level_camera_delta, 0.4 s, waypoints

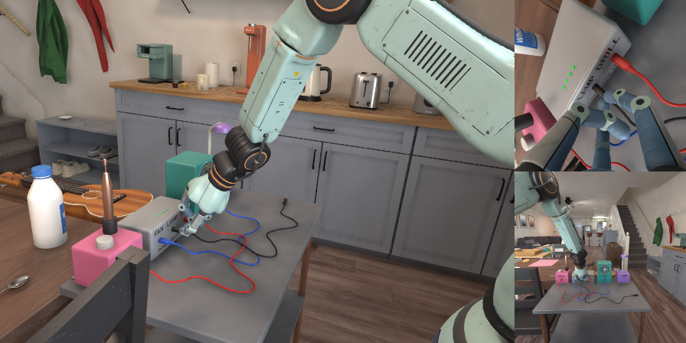R -144 414 770, -55 82 18, 77 58 -25, 20, tips 0 28 102, 7 10 146, -7 10 146. Base. Camera 471, 2 34 94, 100 -6 0

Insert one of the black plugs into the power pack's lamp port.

R486498505501500501489t500500500i488490492m514490491 B500500500
